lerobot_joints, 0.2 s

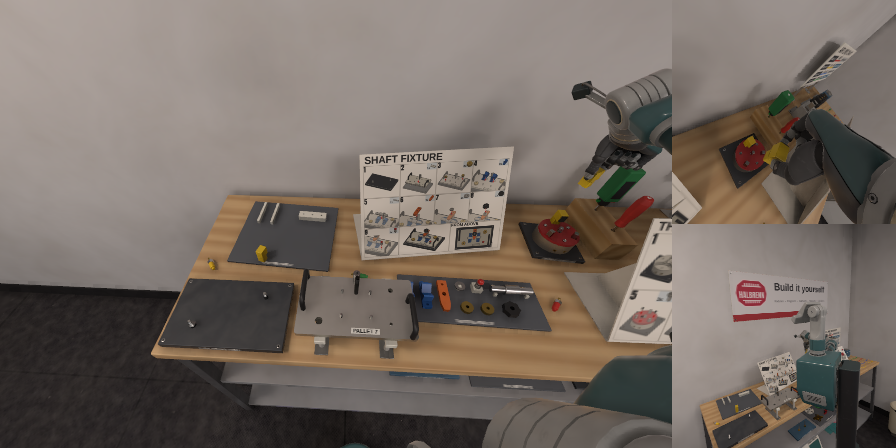R joints 108 88 -102 66 52 -77 67, 403 -767 286, 2 -6 -100, 6 -100 6, 13, tips 17 27 124, 16 65 125, 6 45 63, -10 43 56, -22 42 51. Torso joints 822. Base. Head -20 47. Camera 127 -35 663, 64 -23 -73, -34 -94 0
{"j1.pos": 108.0, "j2.pos": 88.4, "j3.pos": -102.2, "j4.pos": 65.8, "j5.pos": 51.6, "j6.pos": -76.7, "j7.pos": 66.8, "grip.pos": 13, "thumb_x.pos": 16.5, "thumb_y.pos": 27.1, "thumb_z.pos": 124.2, "index_x.pos": 15.7, "index_y.pos": 64.6, "index_z.pos": 125.0, "middle_x.pos": 6.1, "middle_y.pos": 44.8, "middle_z.pos": 62.8, "ring_x.pos": -10.0, "ring_y.pos": 43.2, "ring_z.pos": 55.6, "little_x.pos": -21.7, "little_y.pos": 41.8, "little_z.pos": 51.0, "t1.pos": 822.4, "forward.pos": 0.0, "left.pos": 0.0, "turn_left.pos": 0.0, "pan.pos": -20.0, "tilt.pos": 47.0}

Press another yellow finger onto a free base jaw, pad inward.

{"j1.pos": 103.0, "j2.pos": 83.9, "j3.pos": -104.0, "j4.pos": 53.6, "j5.pos": 57.4, "j6.pos": -70.4, "j7.pos": 62.9, "grip.pos": 0, "thumb_x.pos": 17.8, "thumb_y.pos": 46.0, "thumb_z.pos": 118.8, "index_x.pos": 18.5, "index_y.pos": 46.3, "index_z.pos": 118.9, "middle_x.pos": 6.0, "middle_y.pos": 44.9, "middle_z.pos": 62.8, "ring_x.pos": -10.1, "ring_y.pos": 43.5, "ring_z.pos": 55.3, "little_x.pos": -21.3, "little_y.pos": 41.7, "little_z.pos": 51.1, "t1.pos": 822.3, "forward.pos": 0.0, "left.pos": -0.1, "turn_left.pos": 0.0, "pan.pos": -19.9, "tilt.pos": 47.0}
